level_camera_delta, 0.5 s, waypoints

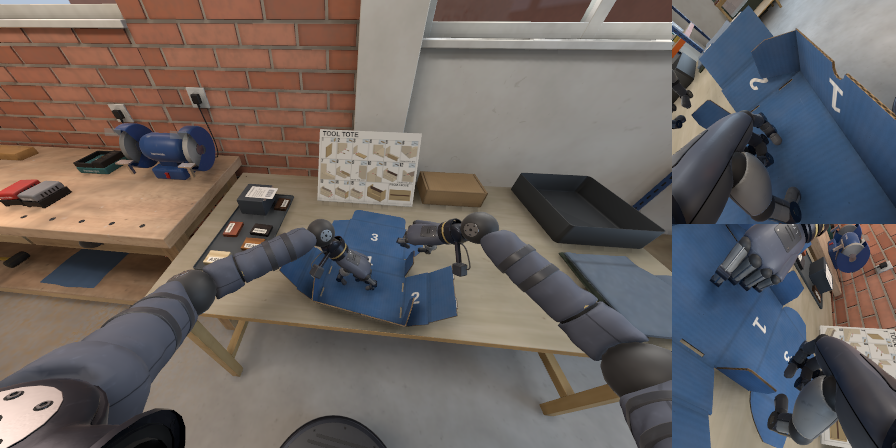R 242 535 461, 10 93 36, -94 -3 35, 11, tips 17 28 106, 17 65 108, 6 43 74, -10 40 66, -21 39 60. L 61 608 374, 1 100 1, -97 1 24, 37, tips 14 -11 114, 15 -84 116, 6 -43 74, -10 -40 66, -21 -39 60. Base. Head 11 43. Camera 616, 0 68 73, 100 0 0

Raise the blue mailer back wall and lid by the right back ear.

R502503504500500500500t500500500i500500499m500500500l500500500 L498513500499500501504t503501501i498495502m500500500r500500500l500499500 B500500500
